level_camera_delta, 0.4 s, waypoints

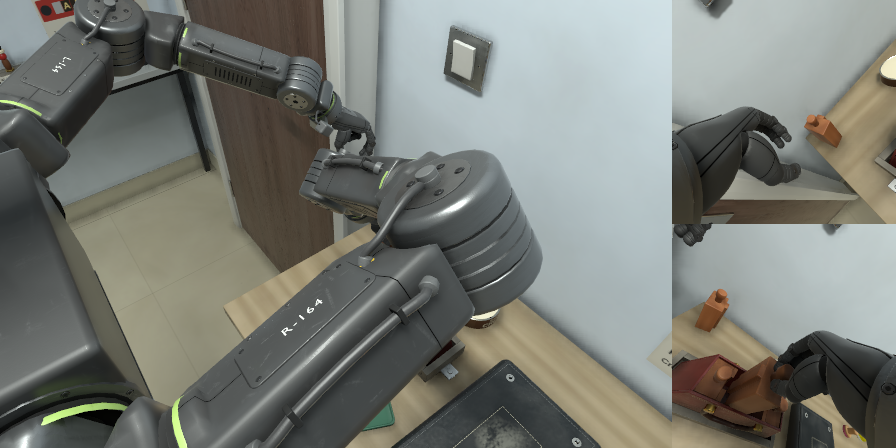R 79 558 516, 10 99 -2, 88 -8 47, 9, tips 13 29 104, 20 50 105, 5 50 105, -9 36 47, -19 35 42. L 21 558 740, 0 100 0, -90 0 -44, 30, tips 12 -18 104, 20 -61 105, 5 -61 105, -8 -34 56, -18 -32 50. Base. Camera 1550, -2 71 70, 100 3 0

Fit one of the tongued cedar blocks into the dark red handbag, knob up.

R495555507501500502491t501510497i498496498m500495497r501499501l500500500 L500500501501498500501t500499500i500500500r500500499l500500500 B500501500
